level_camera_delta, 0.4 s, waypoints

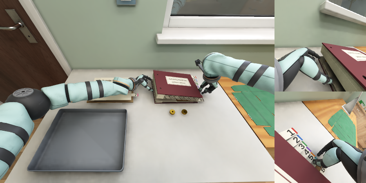R 352 434 368, -25 97 1, 97 25 2, 5, tips 12 26 105, 13 52 105, 5 37 62. L 81 425 414, 82 57 2, 2 1 -100, 48, tips 13 1 105, 13 -81 106, 5 -37 62. Base. Head -2 31. Camera 457, 1 76 65, 100 -1 0

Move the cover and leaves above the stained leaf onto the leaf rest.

R499510500499500499499t501502500i500501500m500500500 L513503503500500491501t500500500i500500500m500500499 B500500500
